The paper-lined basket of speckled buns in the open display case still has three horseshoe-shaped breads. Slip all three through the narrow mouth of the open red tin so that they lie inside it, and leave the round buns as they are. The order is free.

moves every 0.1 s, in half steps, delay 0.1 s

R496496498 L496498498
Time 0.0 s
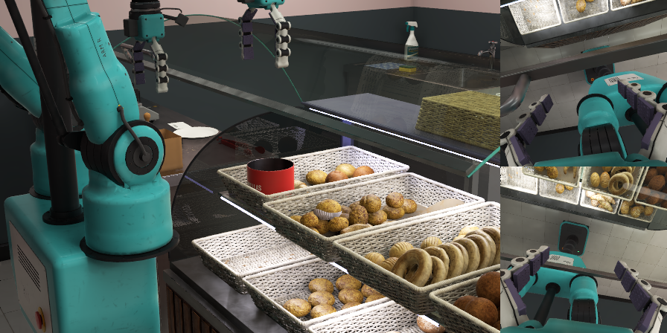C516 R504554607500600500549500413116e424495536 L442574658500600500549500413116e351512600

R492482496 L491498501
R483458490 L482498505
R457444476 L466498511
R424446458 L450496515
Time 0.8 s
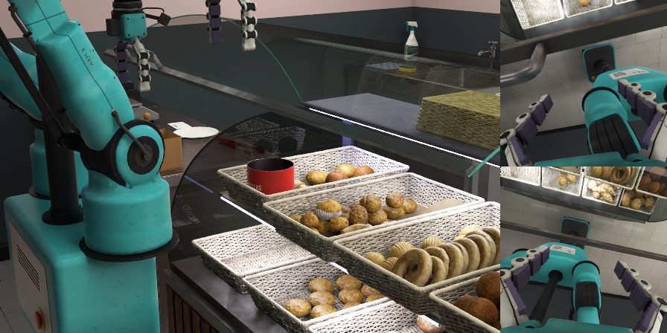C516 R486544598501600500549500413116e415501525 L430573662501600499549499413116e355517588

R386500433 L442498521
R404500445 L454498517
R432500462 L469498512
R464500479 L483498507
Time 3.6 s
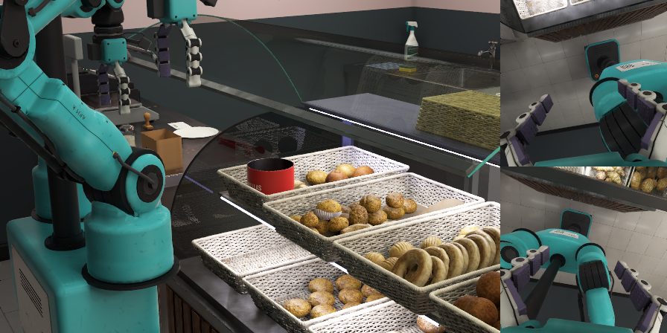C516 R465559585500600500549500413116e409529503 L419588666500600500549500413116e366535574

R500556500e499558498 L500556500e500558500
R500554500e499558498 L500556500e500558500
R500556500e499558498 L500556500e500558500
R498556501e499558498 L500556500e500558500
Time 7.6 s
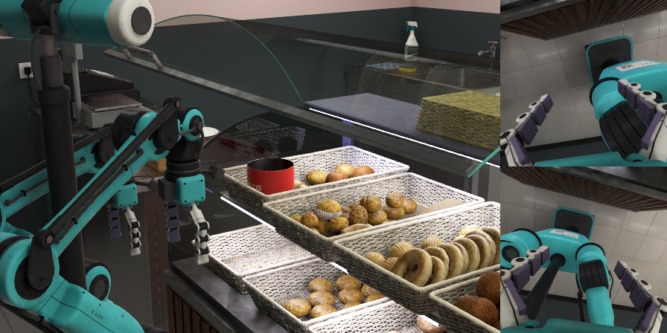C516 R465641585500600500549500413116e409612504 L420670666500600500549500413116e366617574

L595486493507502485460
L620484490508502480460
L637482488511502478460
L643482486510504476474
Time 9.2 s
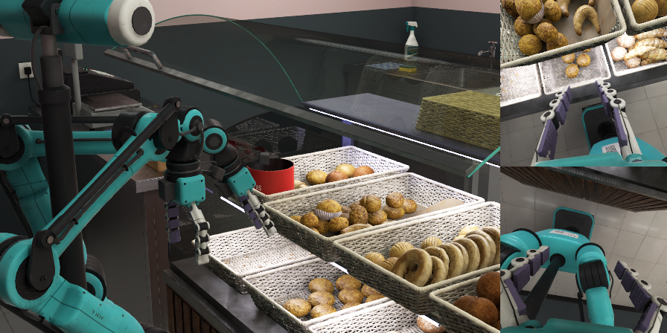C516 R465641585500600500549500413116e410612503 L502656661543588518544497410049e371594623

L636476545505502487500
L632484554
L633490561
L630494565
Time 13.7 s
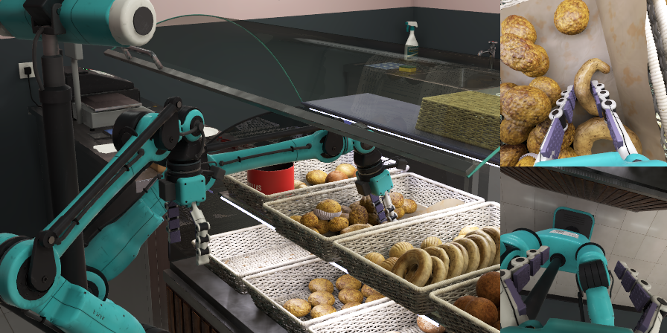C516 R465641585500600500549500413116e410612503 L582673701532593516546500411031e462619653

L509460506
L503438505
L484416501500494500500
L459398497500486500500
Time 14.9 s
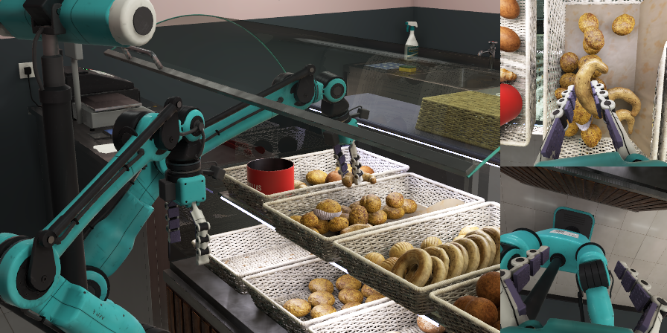C516 R465641585500600500549500413116e409612503 L558644717524595522570499429029e452611656

L397490611497466502500
L398488609497466502500
L398488609498466504500
L398490609498464504500
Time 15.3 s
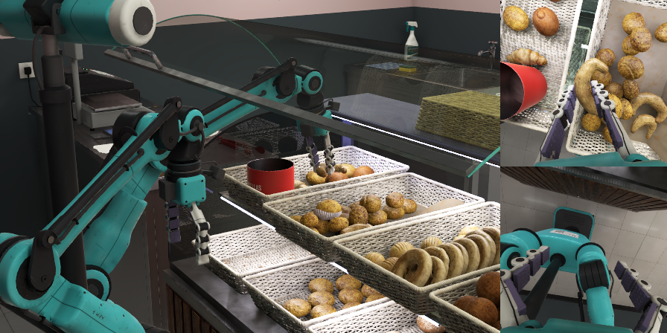C516 R465641585500600500549500413116e409612503 L541643735518595524583498444029e445608661

L395492609498466504500
L393494606498468504500
L391494602499470503500
L389496599499470503500
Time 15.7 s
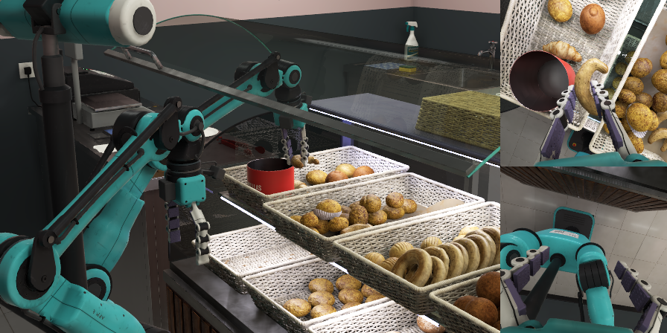C516 R465641586500600500549500413116e409612503 L527642751513596525591499458029e442610668

L395496590498472501500
L410496577497476502500
L436496554498482501500
L463496531
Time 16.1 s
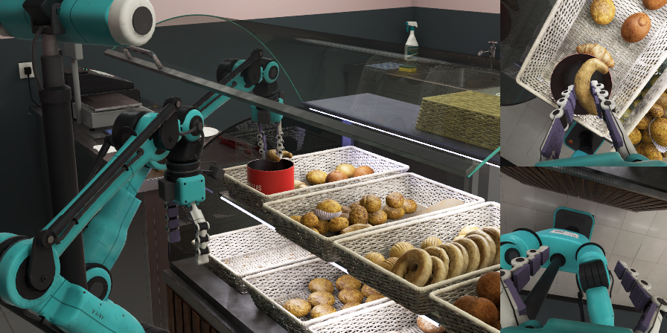C516 R465641586500600500549500413116e409612503 L508642767507597525597499474029e438611675

hold
L496494501501498502500
hold
hold
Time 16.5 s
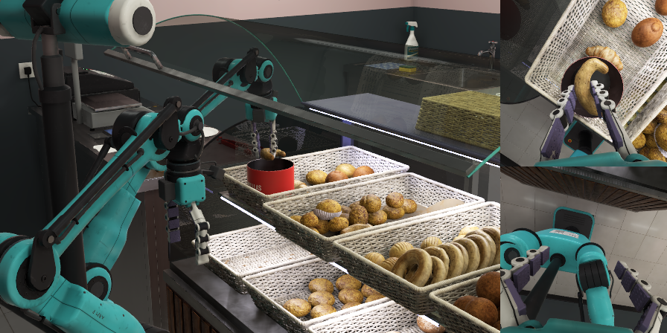C516 R465641586500600500549500413116e410612503 L505642770506597525597500478029e437613677

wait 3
L499496496
L501496494
hold
L499496496
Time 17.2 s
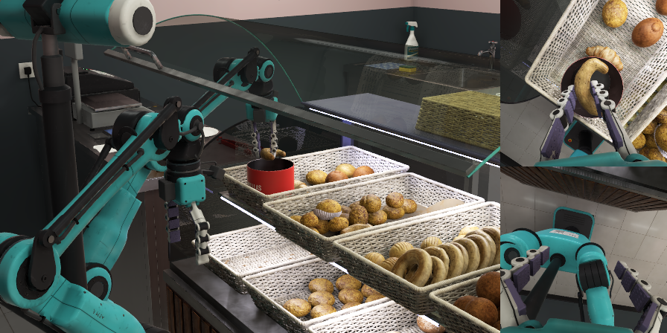C516 R465641586500600500549500413116e410612503 L505642770506597525598500478029e438613677

hold
hold
L499514491
L498532487502500499500
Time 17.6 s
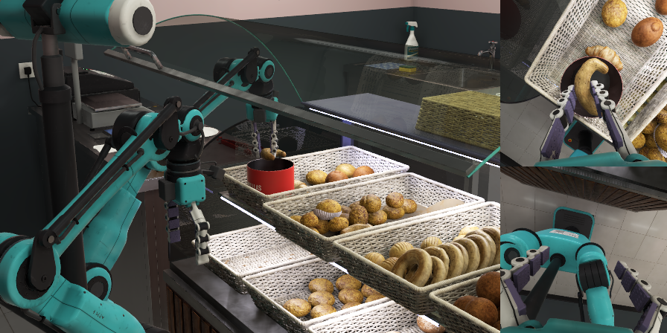C516 R465641586500600500549500413116e410612503 L505642770506597525598500478029e438613677

L500552486
L498562490
L498568494
L498570497
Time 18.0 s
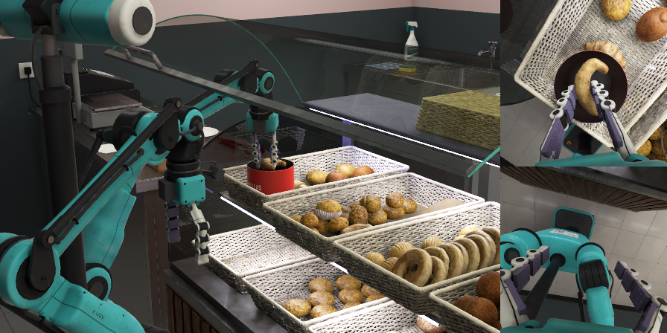C516 R465641586500600500549500413116e410612503 L505649768506596526598500478029e434607672

L499568498
L499566498
L499558498
L499550498
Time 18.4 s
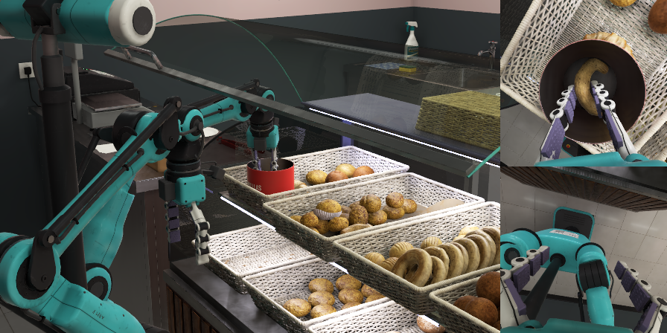C516 R465641586500600500549500413116e410612503 L505662768506596526598500478029e433606670

L499540498
L499534496
L499522496
hold
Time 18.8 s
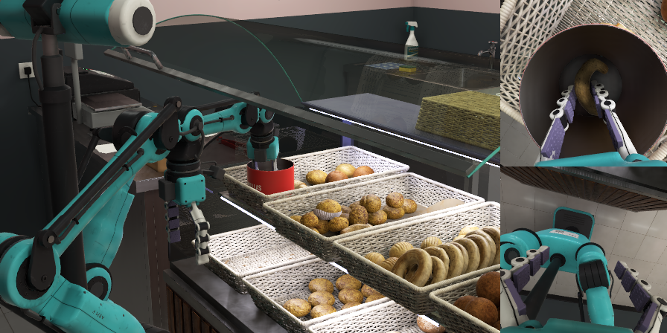C516 R465641586500600500549500413116e410612503 L505670768506596526598500478029e432605670

L499500498
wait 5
L497496499
hold
hold
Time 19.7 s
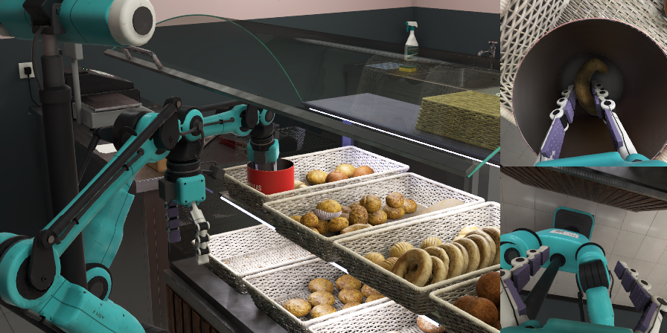C516 R465641586500600500549500413116e410612503 L505671768506596526598500478029e433606670

L499496498500500500512
hold
hold
hold
hold
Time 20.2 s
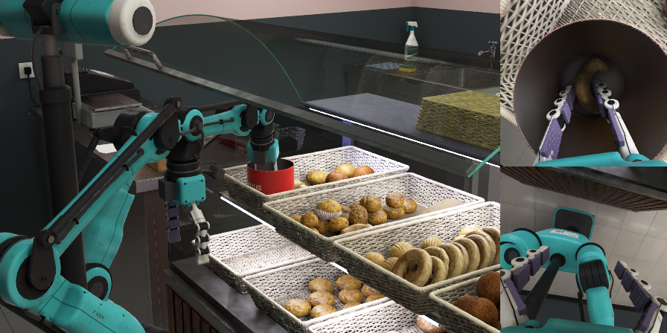C516 R465641586500600500549500413116e410612503 L505671769506597525598500478042e433606670

hold
L499480498
L499454498
L499420498
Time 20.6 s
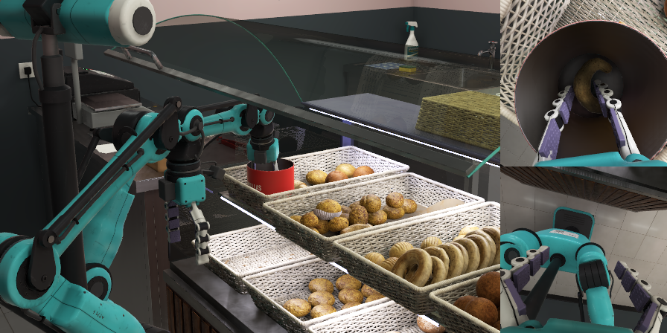C516 R465641586500600500549500413116e410612503 L505670769506597525598500478041e433606670

L498392497
L501374494
L504368492
L519384472499496498500
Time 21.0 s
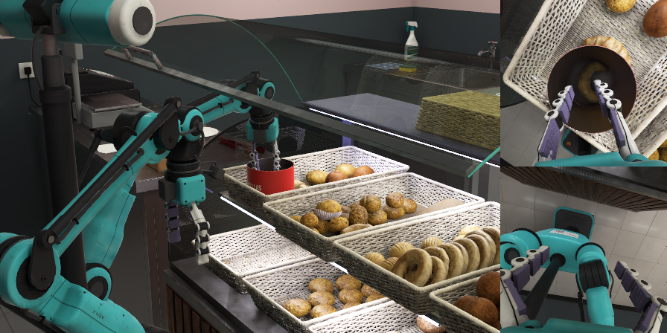C516 R465641586500600500549500413116e410612503 L505656769506597525598500478041e433607671

L543418439497486495500
L567454407493480493500
L581480388493476493500
L587496379490476492500
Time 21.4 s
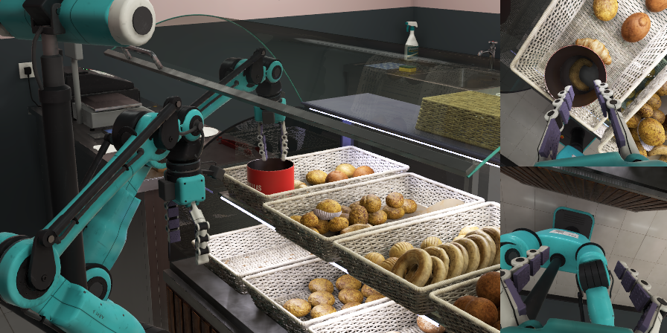C516 R465641586500600500549500413116e410612503 L513641759506597523599497485041e438610672

L588504378490474492500
L588508378489472491500
L587508379489472491500
L587510379489472491500
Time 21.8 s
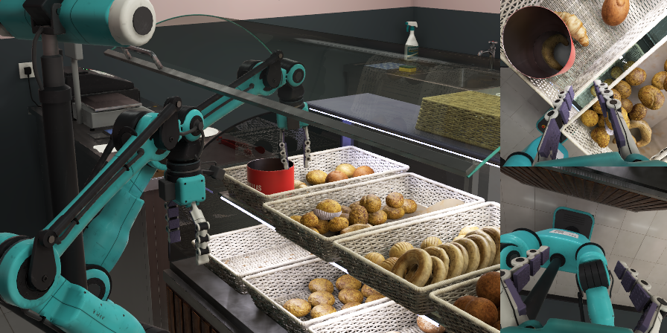C516 R465641586500600500549500413116e410612503 L527642740507598519600492500041e442608666

L587510379489474491500
L589510380487474492500
L589510380488474494500
L588510381488472494500
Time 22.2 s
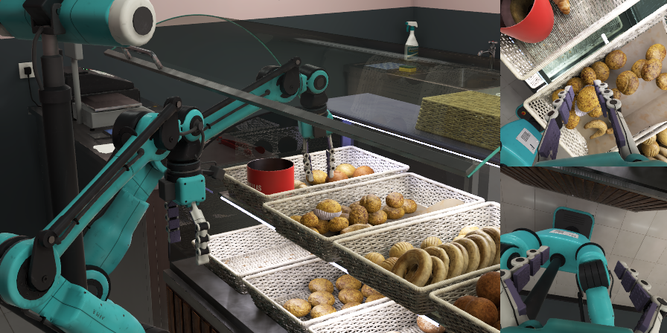C516 R465641585500600500549500413116e410612503 L542644720509599514598488516041e447609660

L585512380489472491500
L583518384489472491500
L580528391489476491500
L572538404490478492500
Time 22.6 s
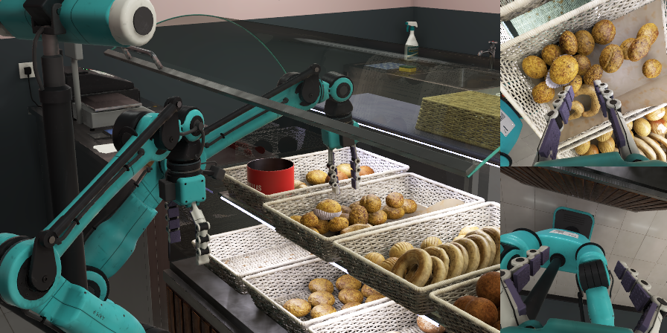C516 R465641585500600500549500413116e410612503 L556646701511599510594486532041e455614655

L560544422493482493500
L542536444494486495500
L523520470
L508506487
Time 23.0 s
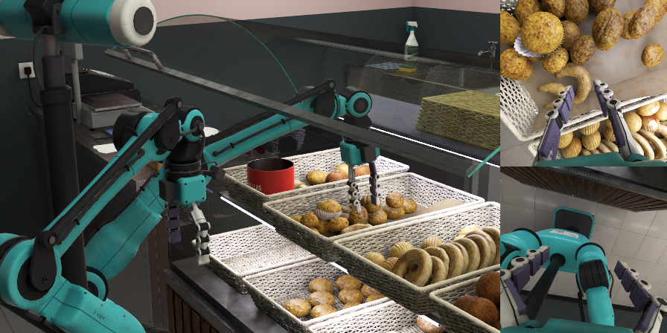C516 R465641585500600500549500413116e410612503 L566653689514599507589484542041e460616651

hold
hold
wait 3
L495498503
hold
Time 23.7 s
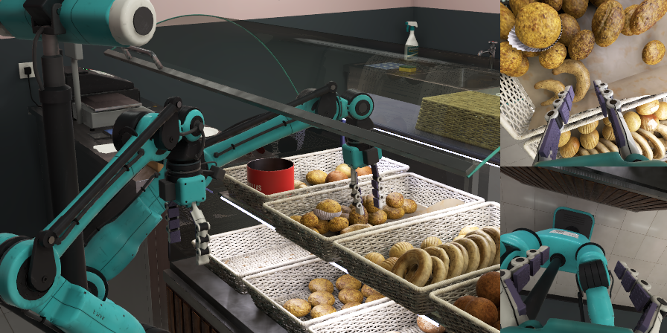C516 R465641585500600500549500413116e410612503 L567654688514599507589484543041e460617651

hold
hold
hold
L500514500499500503510
L504534502497500507500
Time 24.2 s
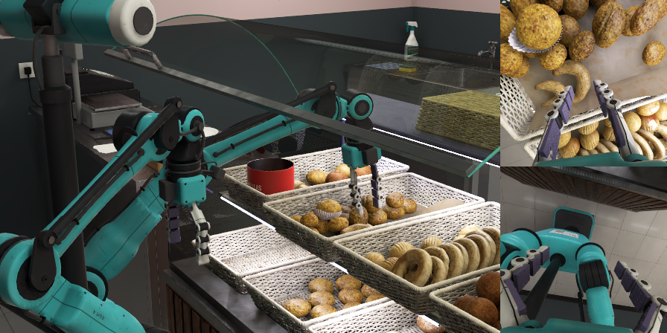C516 R465641585500600500549500413116e410612503 L567654688514599507589484543041e460617651

L508552504497502507500
L511558505497502507500
L508556504
L504550502498500504500
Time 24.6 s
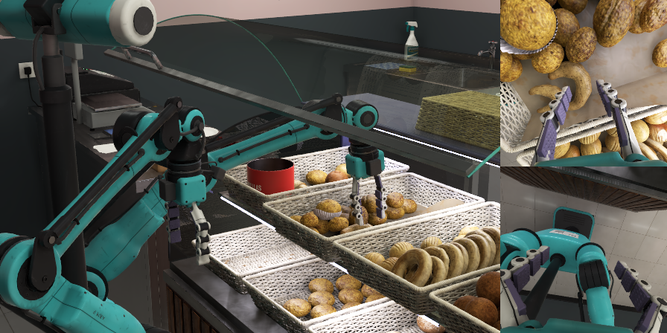C516 R465641585500600500549500413116e410612503 L568663689510599505590488543051e462619652

L503546501
L501540502
L501528502
hold
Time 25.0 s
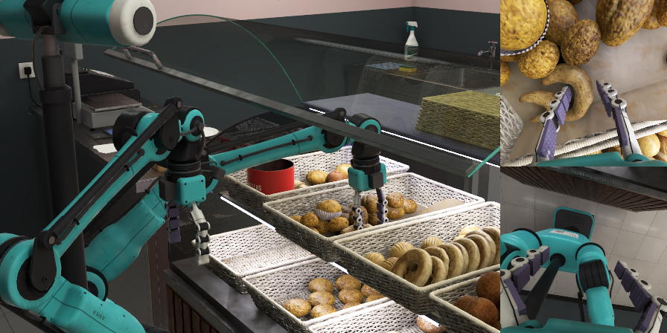C516 R465641585500600500549500413116e410612503 L569671689509599504590490543051e463620652

hold
hold
hold
L497496499500500500479
hold
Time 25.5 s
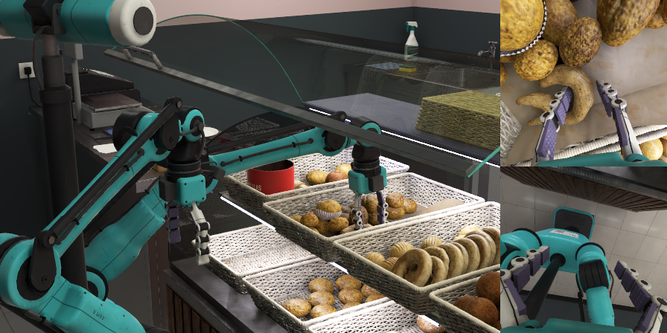C516 R465641585500600500549500413116e410612503 L569672689509599504590490543051e463620652

hold
hold
L501490497
L504480492
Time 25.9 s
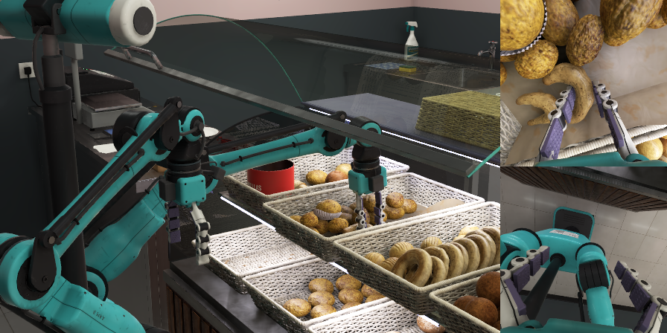C516 R465641585500600500549500413116e410612503 L569672689509599504590490543033e463620652

L503460491
L496438491502500499500
L479416495
L459398497505500497500
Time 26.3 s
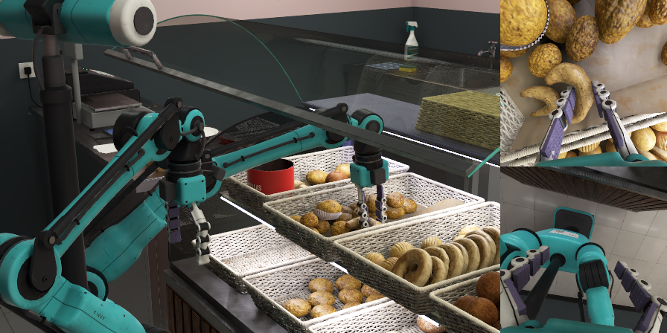C516 R465641585500600500549500413116e410612503 L570667688509599505590490543031e464622652

L441390509506500498500
L427390528508500497500
L423410558509500499500
L423440590510500498500
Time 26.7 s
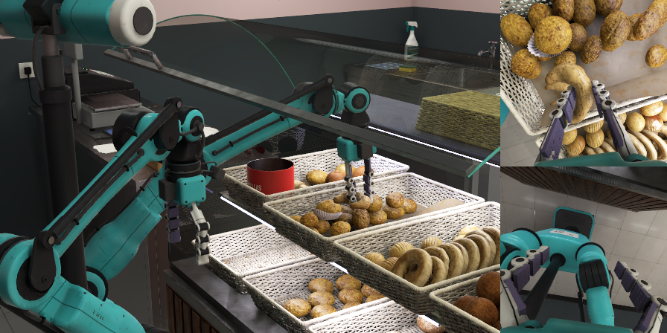C516 R465641585500600500549500413116e410612503 L561648690510599508590487542031e460616651

L428468613510502498500
L430482627510502498500
L432488630510500498500
L432488630510500498500
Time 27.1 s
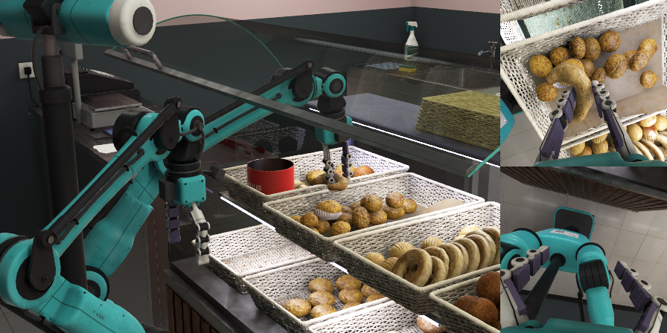C516 R465641585500600500549500413116e409612503 L549643708512598513590484541031e451610655

L432488630510500498500
L432488630512500499500
L431488628512500499500
L431490628512500499500
